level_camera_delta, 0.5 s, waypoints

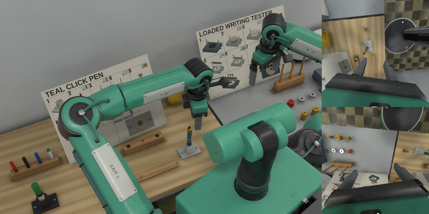R 323 965 1011, 0 100 0, -79 0 -61, 110. L 66 969 813, -1 100 -1, 14 -1 -99, 50. Camera 2035, -4 74 67, 100 5 0

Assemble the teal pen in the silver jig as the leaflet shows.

done
